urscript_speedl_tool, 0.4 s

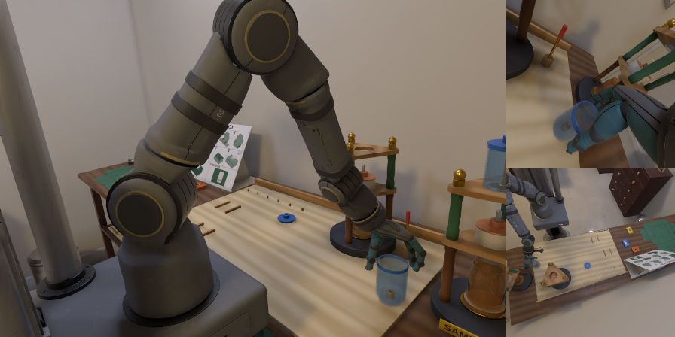R 250 395 546, 0 100 0, 100 0 -5, 75, tips 12 -5 105, 18 83 106, 3 83 105. Base. Camera 492, -2 30 95, 100 8 0

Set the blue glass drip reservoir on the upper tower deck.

speedl(in_tool([-0.001, 0.000, 0.004, 0.00, 0.00, 0.00]), a=5)
rq_move(27)
set_thumb([0.000, 0.003, 0.000])
set_index([0.000, -0.005, 0.000])
set_middle([0.000, -0.008, 0.000])
set_base([0.000, 0.000, 0.000])
